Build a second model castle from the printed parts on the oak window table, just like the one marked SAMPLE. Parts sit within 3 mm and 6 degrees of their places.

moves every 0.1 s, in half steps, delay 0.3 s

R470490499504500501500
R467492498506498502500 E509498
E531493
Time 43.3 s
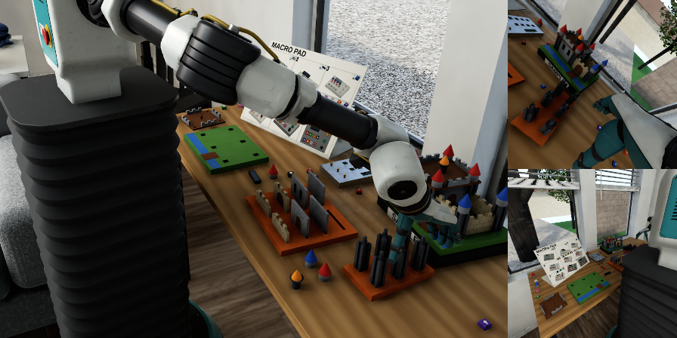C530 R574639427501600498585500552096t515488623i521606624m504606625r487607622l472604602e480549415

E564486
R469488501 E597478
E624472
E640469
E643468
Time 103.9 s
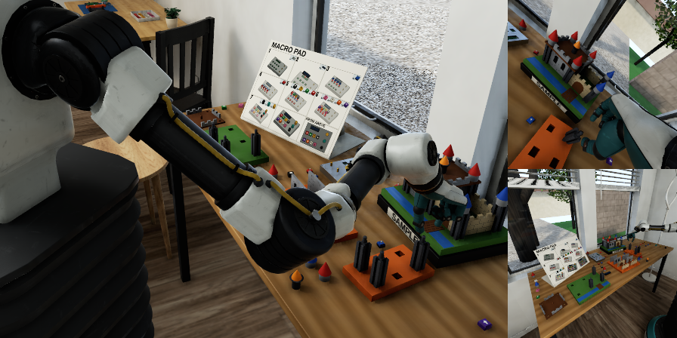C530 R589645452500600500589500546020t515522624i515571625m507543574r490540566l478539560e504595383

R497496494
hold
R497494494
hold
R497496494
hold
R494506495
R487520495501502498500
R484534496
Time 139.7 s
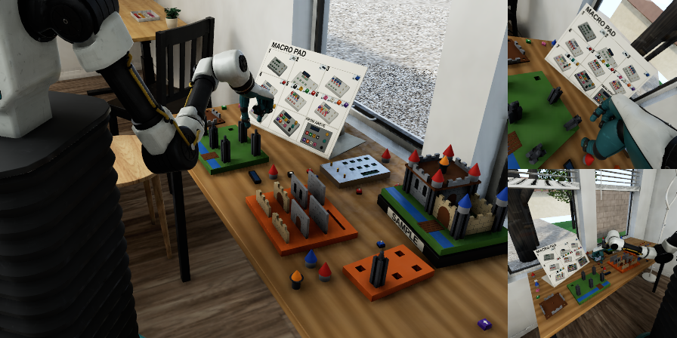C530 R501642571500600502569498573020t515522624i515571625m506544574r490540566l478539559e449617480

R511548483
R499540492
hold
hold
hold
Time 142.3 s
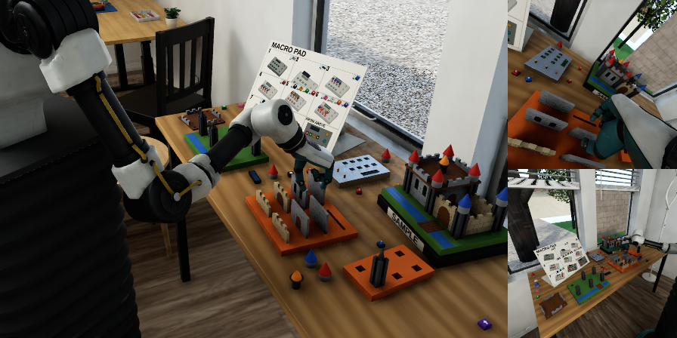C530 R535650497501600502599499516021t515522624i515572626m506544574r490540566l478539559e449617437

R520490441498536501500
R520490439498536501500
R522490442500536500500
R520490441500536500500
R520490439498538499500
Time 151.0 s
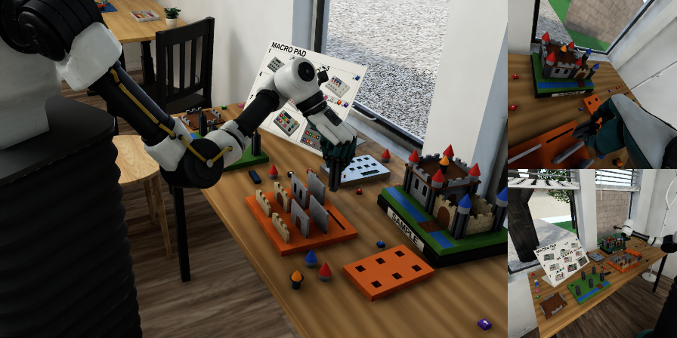C530 R547634497501600501586500449007t515531624i516561625m506545563r490542556l478541551e463610456

B519505572
B520505574
B519505571
B517505567
B515504560
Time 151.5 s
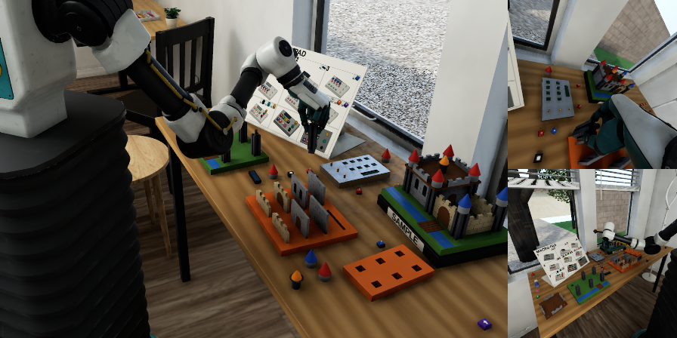C530 R537634548500600501596500471007t515531624i516561625m506545563r490542556l478541551e467610485

B513503550
B510502537
B506501523
hold
hold
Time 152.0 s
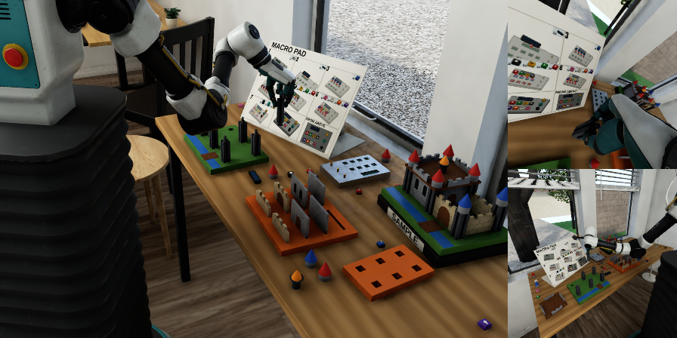C530 R518634590500600501600500493007t515531624i516561625m506545563r490542556l478541551e463610514

R493498495 B500500500
R478500511500494500500
R458504534500486500500
R440506553499478499500
R428506561499474499500
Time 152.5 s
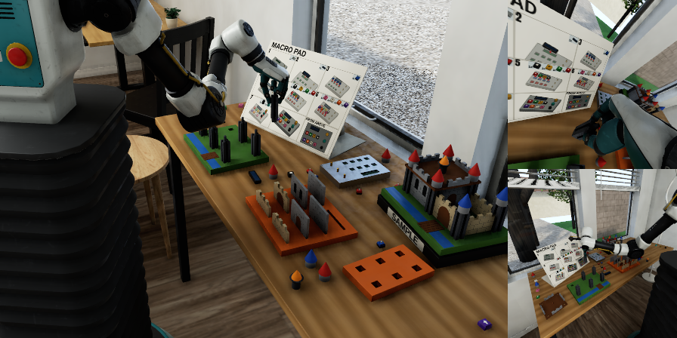C530 R515634594500600501600500496007t515531624i516561625m506545563r490542556l478541551e462610519

R420506563499470499500
R418508565499470499500
R420508566500470497500
R423510563500470497500
R429518558500472500500
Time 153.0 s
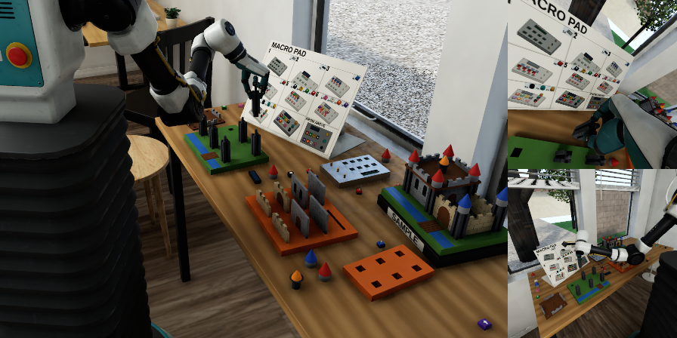C530 R500635608500600500599500517007t515531624i516561625m506545563r490542556l478541551e449611527

R441528548500474500500
R458548532
R473564518501492499500
R486562505
R493550498
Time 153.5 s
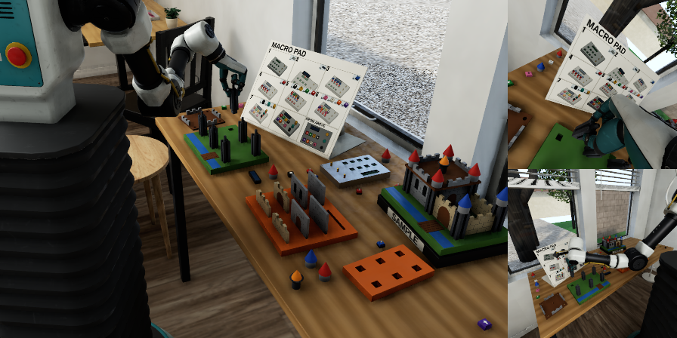C530 R483640623501600499592499540007t515531624i516561625m506545563r490542556l478541551e435610535

R495526497
hold
R496500498
hold
R497500497500500500500
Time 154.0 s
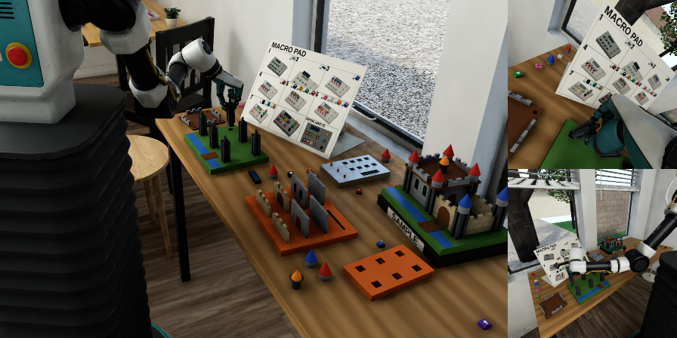C530 R481652625501600500591499541007t515531624i516561625m506545563r490542556l478541551e433610535

R496500498
R497504503
R497506503
R497510500499498501500
R496510498
R496510498
R496510498
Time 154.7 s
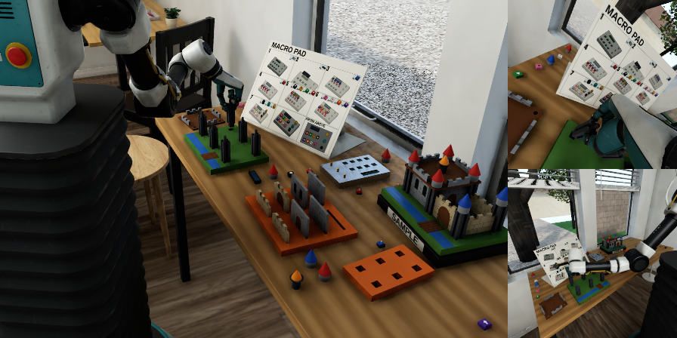C530 R481653626501600500591499541007t515531624i516561625m506545563r490542556l478541551e433610535

R495510497
R495510497
R495512497
R497512497
R497510497
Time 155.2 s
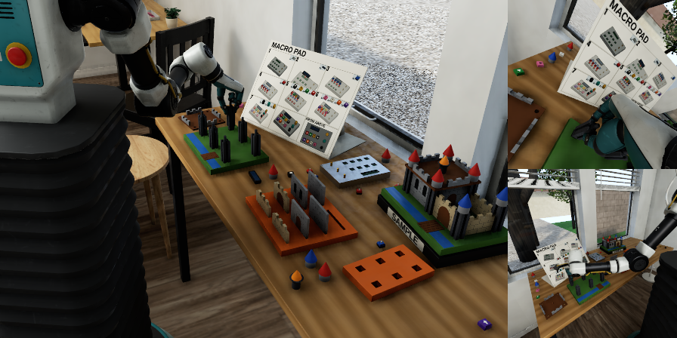C530 R481656626500600499591500541007t515531624i516561625m506545563r490542556l478541551e433610536

R497510497
R495510497
R495508497t503517495r500501500
hold
hold
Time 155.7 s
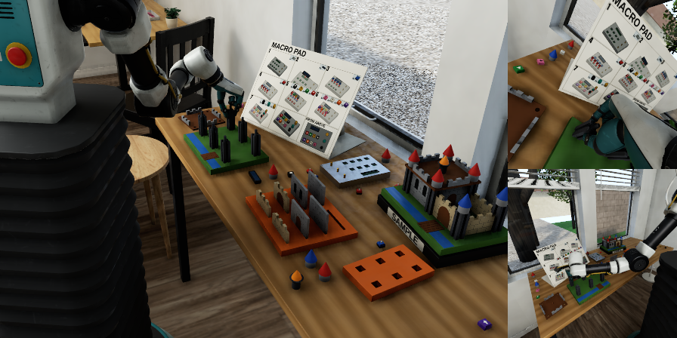C530 R481659626500600499591500541007t515531624i516561625m506545563r490542556l478541551e433610535

R497500497500500500500
hold
hold
hold
R497498497
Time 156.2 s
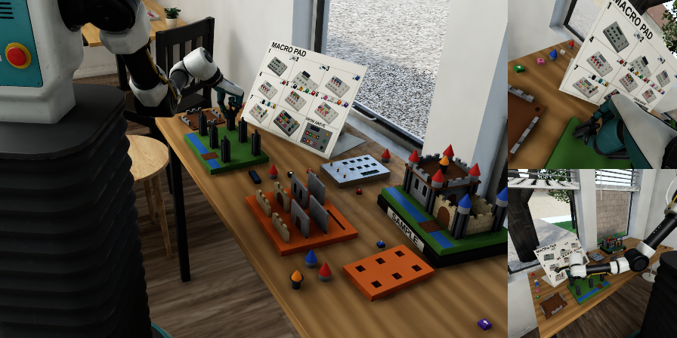C530 R481659626500600499591500541007t516531624i516561625m506545563r490543556l478541551e433610536

hold
hold
hold
R496500496
Rt501509498i501491498
Rt499500500i500499500
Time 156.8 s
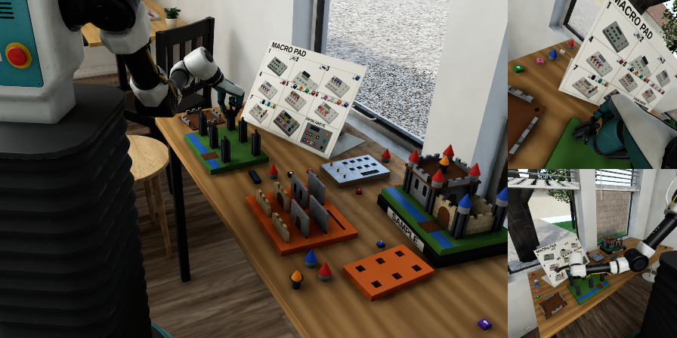C530 R481659626500600499591500541007t516531624i516561625m506545563r490543556l478541551e433610535

Rt500498500i500502500
Rt500496500i500504500
Rt500492499i499510499m500500502r500499502l500499501
Rt500492499i499510499m500497504r500500504l500499503
Rt500496500i500506500m500499506r500499505l501498506
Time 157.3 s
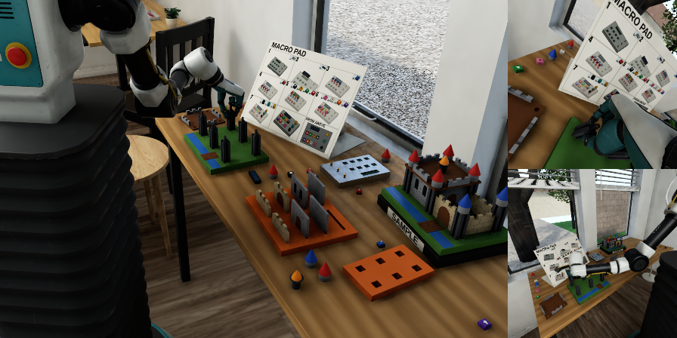C530 R481659626500600499591500541010t516529625i516562626m506545562r490543556l478541551e433610535

Ri500501500m500500506r500499503l500500504
R495488497m500500506r500497504l500500502
R493470498m500500505r500498503l500500502
R493450501m500500502r500499503
R494438500m500500502r500500502
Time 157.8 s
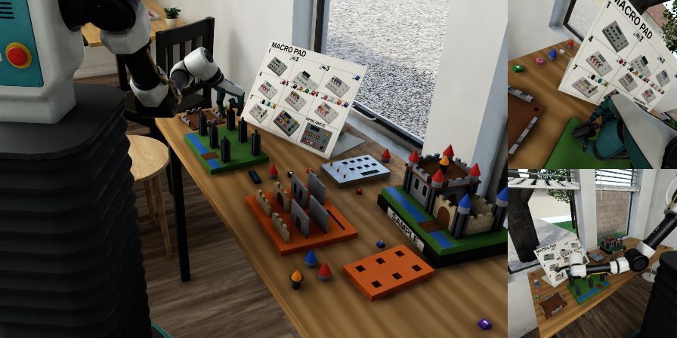C530 R481659626500600499591500541021t515522624i515572625m506544569r490542561l478540556e433610535

R496438498r500500502l501500502
R496446498
R496464498
R496484498
hold
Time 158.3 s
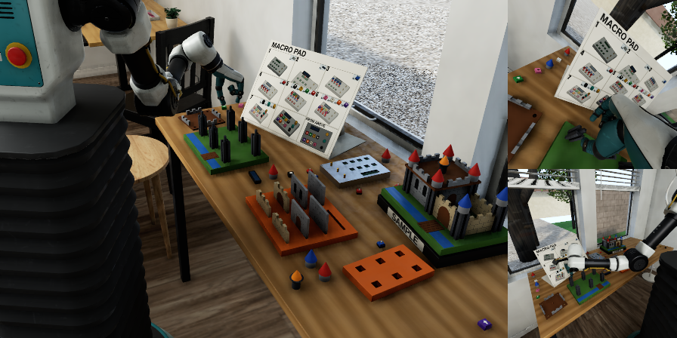C530 R481646626500600500591500541020t515522624i515571625m506543574r490540565l479539558e433609536

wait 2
Rt499497501i500505502m500500505
Rt499486502i501515502m499505523
Rt500475500i504525500m498528543
Rt500472498i505527498m498549543
Rt500479497i506518498m500554526
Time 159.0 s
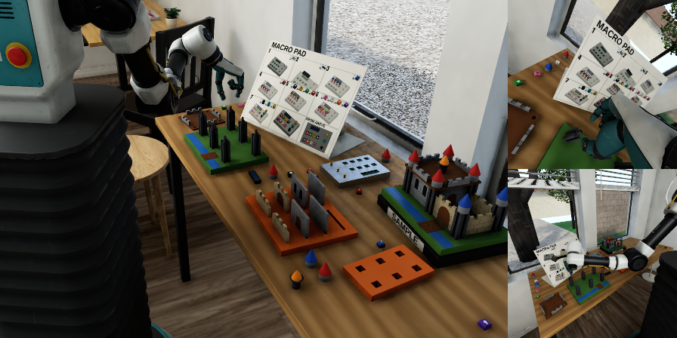C530 R481643626500600499591500541022t515521625i515573626m506543575r490540566l479539559e433609537

Ri505509498m503534507
Rm502518500
hold
B499500499
B491501494
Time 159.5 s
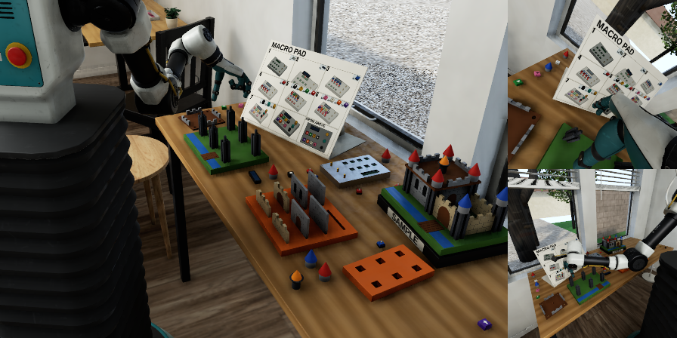C530 R481643626500600499591500541096t515489623i522604625m505599626r490540566l479539559e433609537

R495498497 B478502483
B463504472
B452506464
B445507459
B444507459
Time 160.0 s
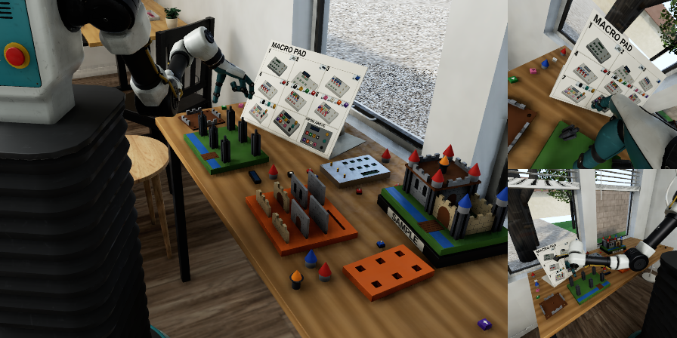C530 R484644621500600499592500539096t515488623i523602625m506606625r490540566l479539559e434609531

B449507462
B460505470
B475503480
hold
hold
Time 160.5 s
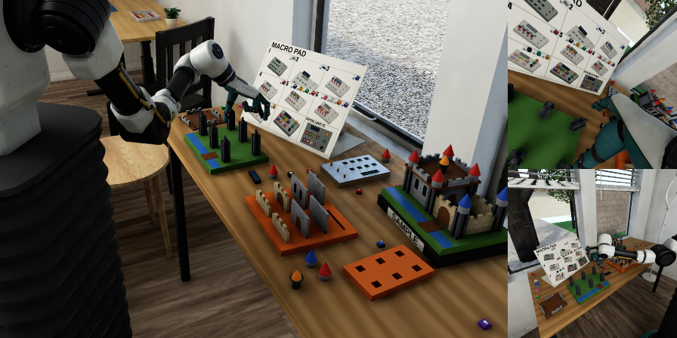C530 R494642575500600500597500525096t515488623i523602625m506606625r490540566l479539559e432609497

hold
hold
hold
hold
hold
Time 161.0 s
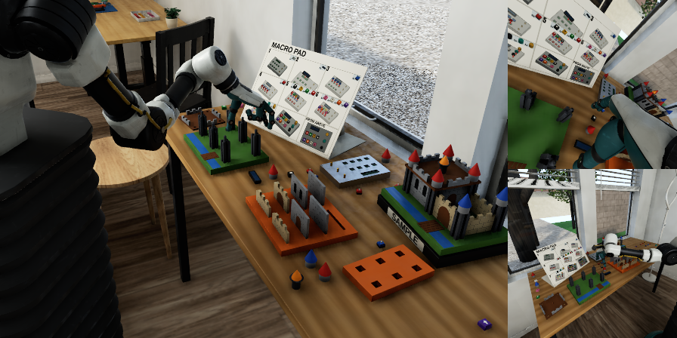C530 R496643568500600499598500522096t515488623i523602625m506606625r490540566l479539559e432608490

hold
hold
hold
R496498495500500500500
hold
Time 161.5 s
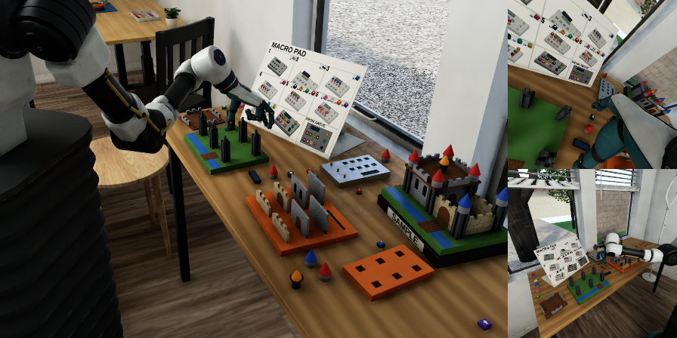C530 R496642566500600499598500522096t515488623i523602625m506606625r490540566l479539559e432609489

hold
hold
hold
hold
hold
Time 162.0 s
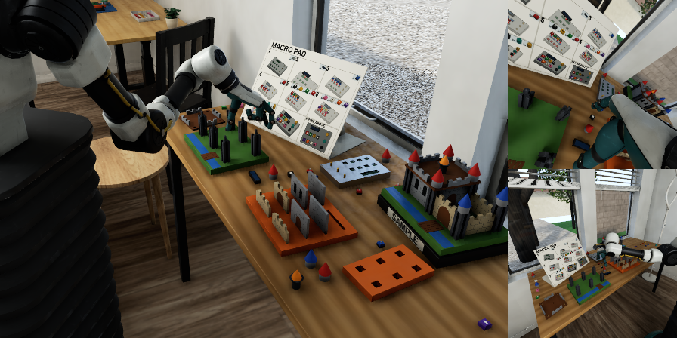C530 R496642566500600499598500522096t515488623i523602625m506606625r490540566l479539559e432609488

hold
R506504475500498500500t500513501i500493500m500491500
R517508448500496500500t500516501i500490500m500488500
R529514422501494498500t500514501i500490500m500488500
R533514410501492498500t500512500i501491499m500488500
R536516402500492500500t500514500i500489500m500488500
R538516399500492500500t500513500i500489500m500488500
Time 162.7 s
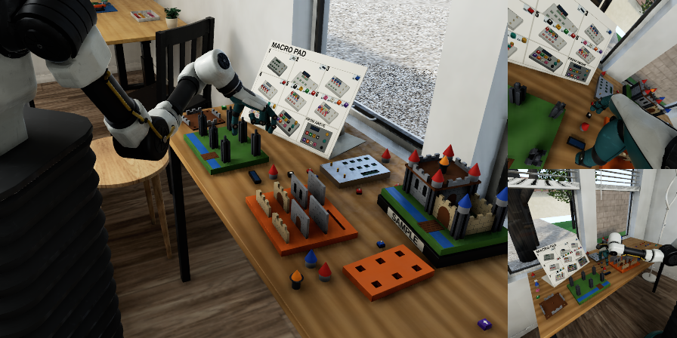C530 R499643559500600500597500523079t515501624i523594626m506596625r490540566l479539559e434611484

R538518399500492500500t500511500i500488500m500488500
R536516402500492500500t500509500i500488500m500488500
R535516404498492499500t500509500i500488500m500488500
R533516410500492500500t500499500i500499500m500498500
R526514425500494500500t501509498i500495499m500495499r500500499
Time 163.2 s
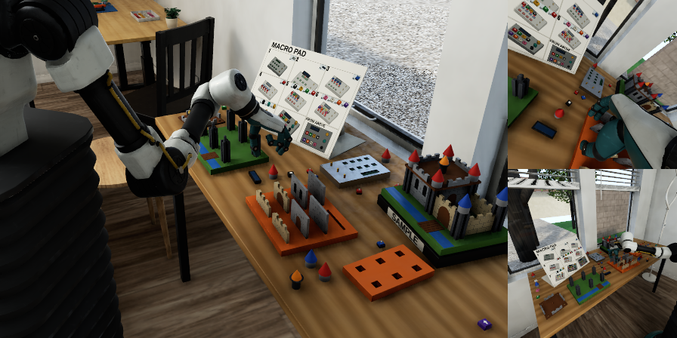C530 R510648534500600500596500530044t515519624i524577625m506578625r490540566l479539559e446617457

R518508446500496500500t500503500i500496500m500495500r500500501
R505504474m500495500
R499502492t500502500i500498500m500498500r500501500
Rt502518495i499491498m500492497r500500498l500500498
Rt500506499i500496499m500497499r500500499l500499500
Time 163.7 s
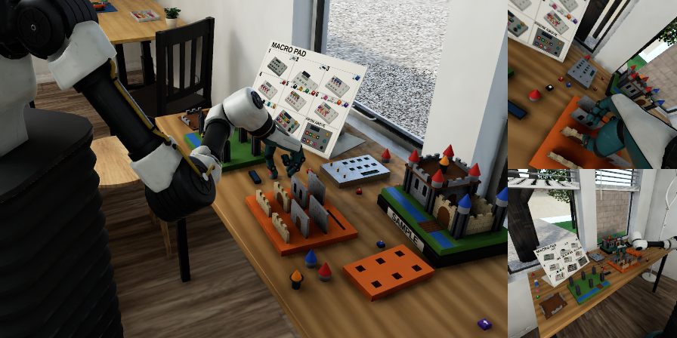C530 R518651515500600501594500534024t515527624i524567625m506567625r490540566l479539559e461610430

Rt499496501i500501500m500501501r500500501
R495510494r500500501
R493526490497498500500m500503501l500500501
R492540491
R492546494
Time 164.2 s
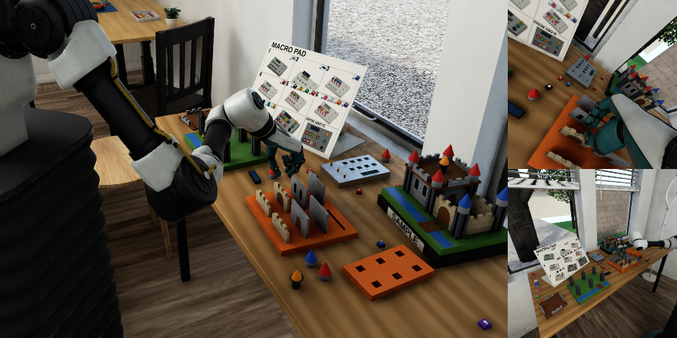C530 R518651515500600501594500534017t515532624i523563625m506564625r490540566l479539559e462609429

R494542498
R494538498
R496530499
R494524498
R496516499
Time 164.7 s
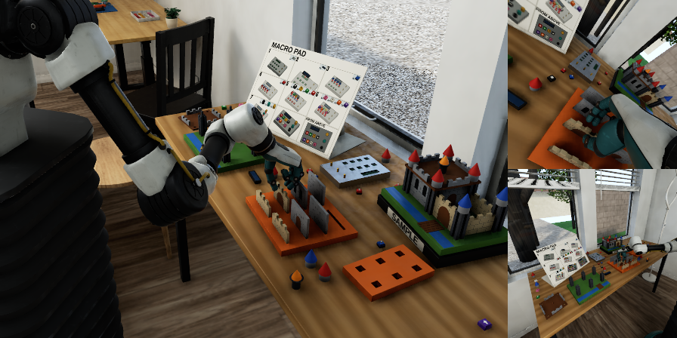C530 R517661514500600499594501535022t515528624i523565625m506566625r490540566l479539560e458611429

hold
hold
hold
Rt500505500i500497500m500495500
hold
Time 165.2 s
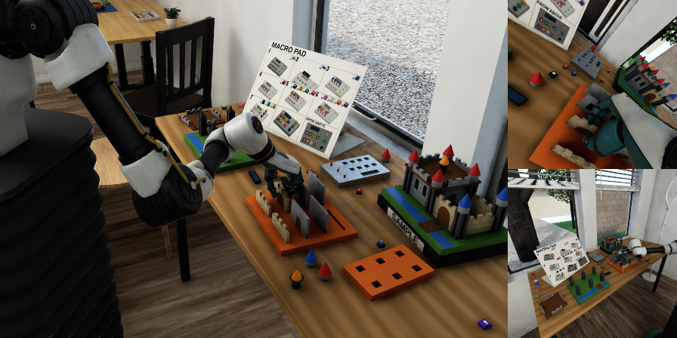C530 R517665514500600499594500535022t515528624i523565625m506566625r490540566l479539560e455613430

Rt500505500i500497500m500495500
Rt500504500i500496500m500495500
Rt500504500m500495500
Rt500504500i500496500m500495500
Rt500504500i500496500m500495500
Rt500504500i500496500m500495500
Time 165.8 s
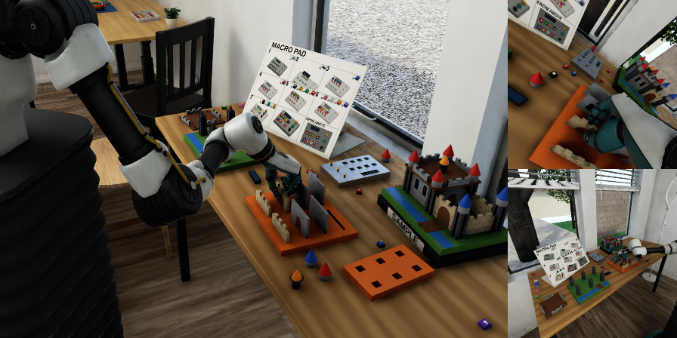C530 R517665514500600499594500535010t515534624i523560625m506559625r490540566l479539560e455613430

Rt500499500i500496501m500500499
Ri500496500
Rt500502499i500496500m500498499
Rt501508498i500499499m500495499l500500499
Rt501513496i499497498m500494498r500500497l501501498
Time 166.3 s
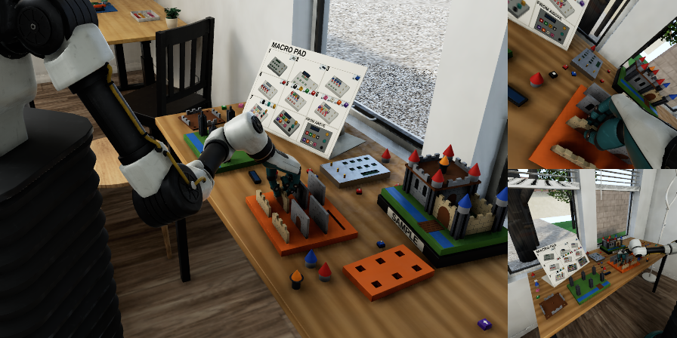C530 R517665514500600499594500535004t515536625i524555626m506555626r490540566l479539560e455613430

Rt501515495i499496497m499494497l501501497
R496486499r500500497
R496462499t501513496m499493497r500500497l500500498
R492440504r500500497l500500498
R486428512r500500497l500500498
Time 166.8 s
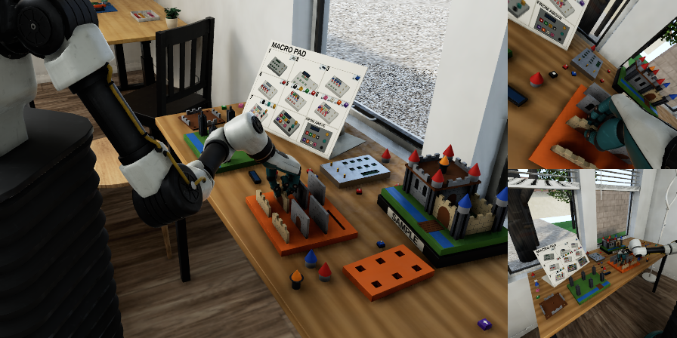C530 R517665514500600499594500535002t515538624i524554625m506554625r490540563l479540557e455613430

R475430534500498500500
R458442559t501512496i498494498r500501497l500501498
R443458580500496500500
R436466592
R435470594498496499500r499501498l500501498
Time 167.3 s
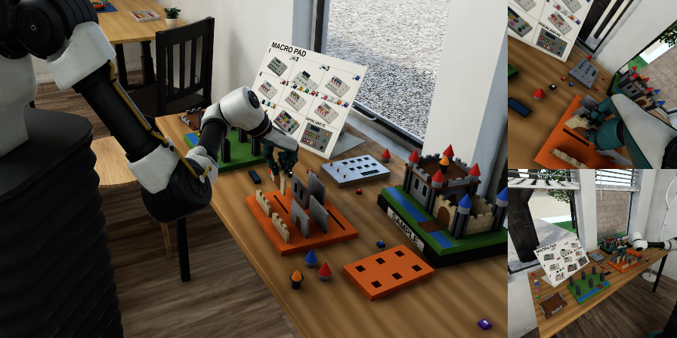C530 R514649518500600500594500535001t515538624i524555625m506554626r490540560l479540554e459611431

R436472592498496499500
R436472592500496500500
R436470592500496500500r500502499
R435470594501496498500
R435470594501496498500
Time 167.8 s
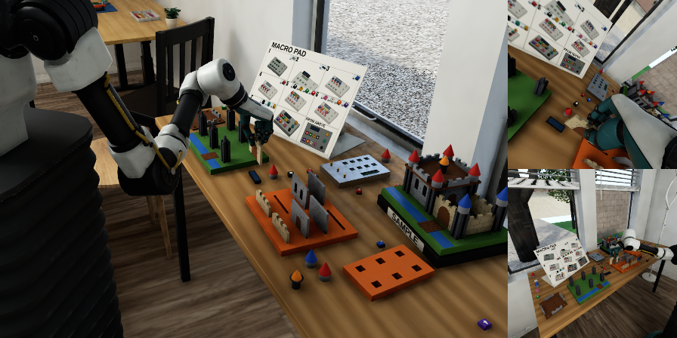C530 R499640541500600499593500538001t515538624i523555625m506554626r490542556l478541551e441619460

R434472591501496498500
R436470592500496500500
R438482589500496500500
R442498584
R454522561501498498500
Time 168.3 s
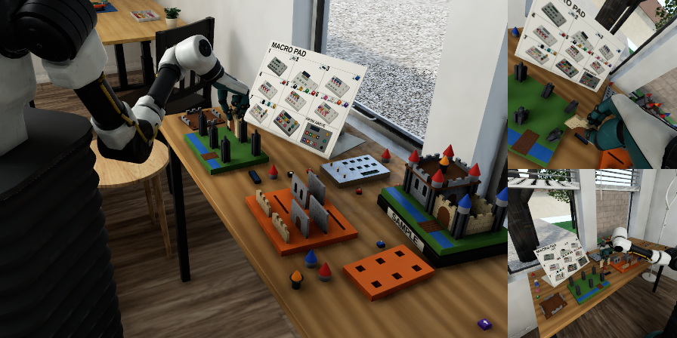C530 R484633565500600500591500540001t515538624i523555625m506554626r490543556l478542551e425613484

R474538531m500492496
R488540509
hold
R495506496
hold
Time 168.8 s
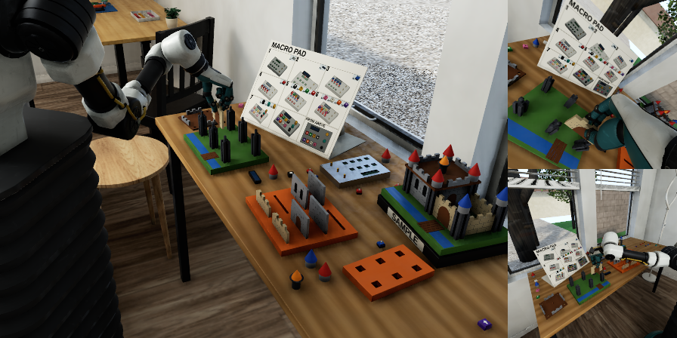C530 R473636581501600499591500542001t515538624i523555625m507554626r490543556l478542551e417605497

hold
R495504504497494498500
R496510505494488498500
R496514502
R496518499498496499500
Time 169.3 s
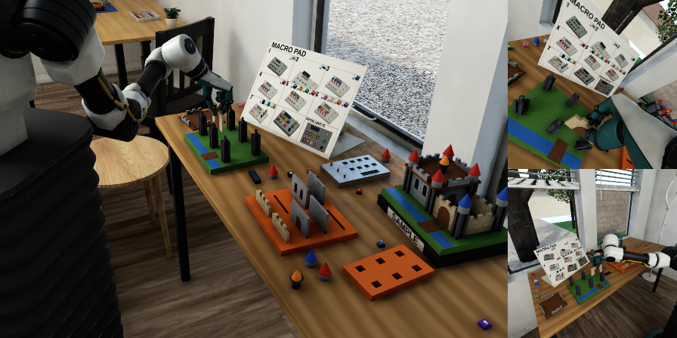C530 R473638581501600500591500542001t515538624i523555625m507554625r490543556l478542551e417605496

R496518499
R496518499t501511496i499495498
R495514496
R495512496
R496510499
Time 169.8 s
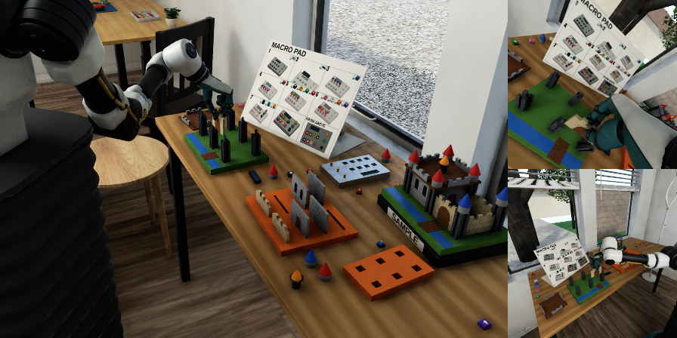C530 R474641582502600497589500547001t515538624i523555625m507554625r490543556l478542551e417605496

R496512499
R496514499
R494516498
R494510498
Rt500511497m498492496
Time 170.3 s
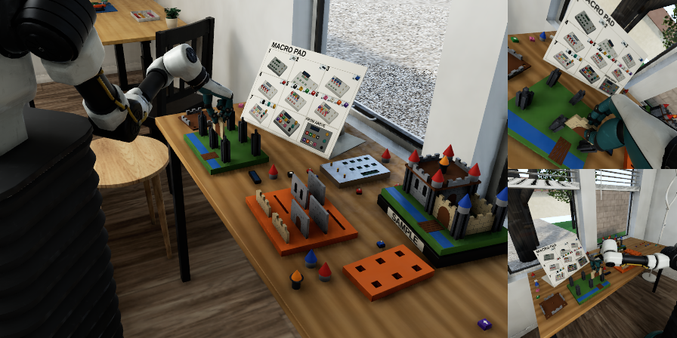C530 R474645582502600497589500546001t515537624i523555625m507553625r490543556l478542551e418606496

hold
hold
hold
R497516498498496499500
R497532498497494500500
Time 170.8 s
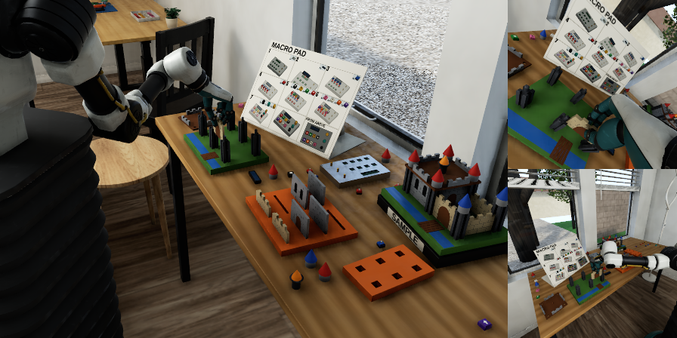C530 R473646582502600497589500546002t515537625i523555625m505553625r490543556l478542551e418606495

R497548498499494502500
R497550498
R495546496
R495538496
R495526496
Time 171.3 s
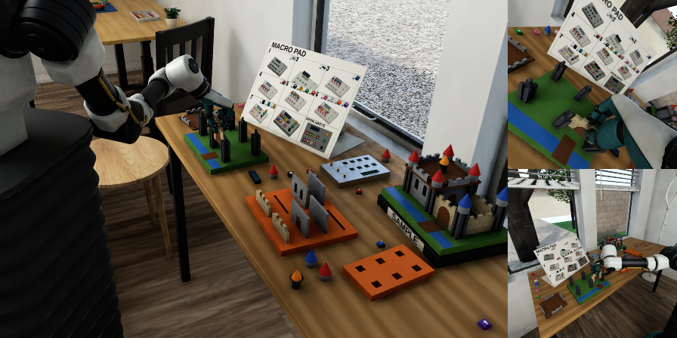C530 R474653582501600496587501549002t515537625i523555625m505553625r490543556l478542551e418606495

R495520496
hold
hold
R494502498
Rt500512496i500496499m500492495
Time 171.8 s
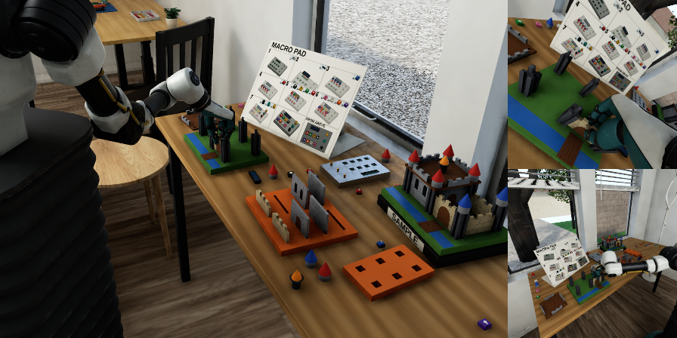C530 R474661582501600496587501549001t515537625i523555625m505553625r490543556l478542551e419607494

hold
Rt500506498i500498499m500496498
Rt500499500i499500500m500500501
Rt500498500i499502500m500502500
Rt500496500i500504500m500504500
Rt500491500i500511500m500512500r500499502l500499501
Ri500509500m500512500r500497503l500499504
Rt500495500m501507500r500499505l500499503
Rr500499503l501499505
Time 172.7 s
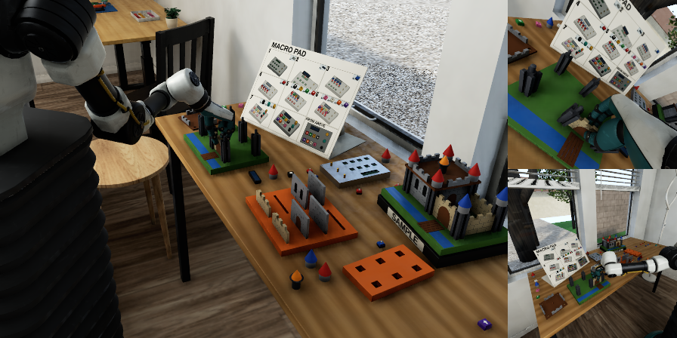C530 R474661582501600496587501549006t515535625i523557625m505555625r490543556l478542551e419606495

Rt501501500r500500502
R497500498r500499505l500500503
R497486498i501500500l500500502
R497464498r500500504
R496444499
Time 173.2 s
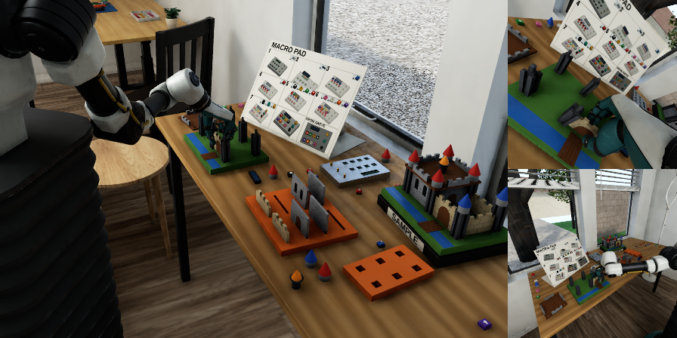C530 R473661582501600496587501549023t515527625i523566625m506566625r490541561l479540557e419606495

R494436498r500500501l501500501
R499432494
R506432485
R522444467498500499500
R543470442500504500500l500499500
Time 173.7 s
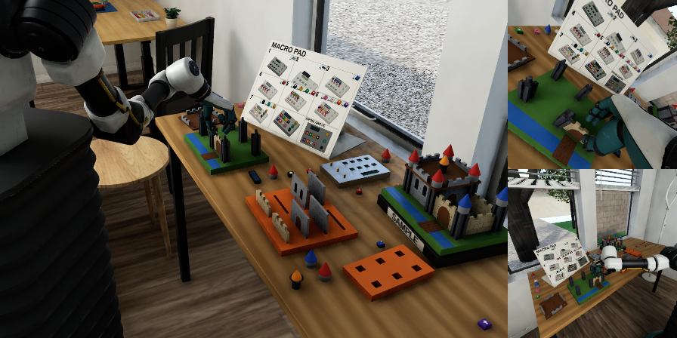C530 R474652582501600497587501549022t515528625i524566625m506565625r490540566l478540559e418606495

R559492424500506500500
R567506418500506500500
R567510418500504500500
R565514416500504500500
R564512418501506498500
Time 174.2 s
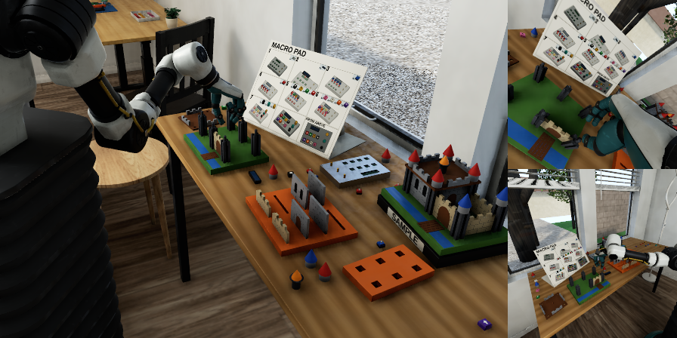C530 R483641572501600497588501547022t515528625i524566625m506565625r490540566l479539559e423610489

R565514416501506498500
R567512418502506501500
R568514416500506500500
R567512418500506500500
R565514416500504500500
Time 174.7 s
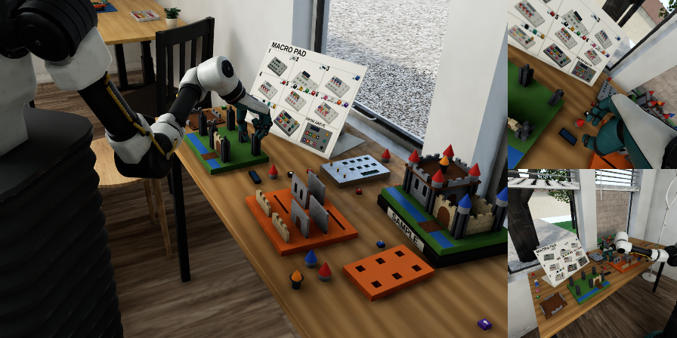C530 R501644551501600498591500542022t515528625i524566625m506565625r490540566l479539559e438616471

R563512420503504500500
R562512421501506498500
R554510431500506500500
R541506446500504500500
R524504465
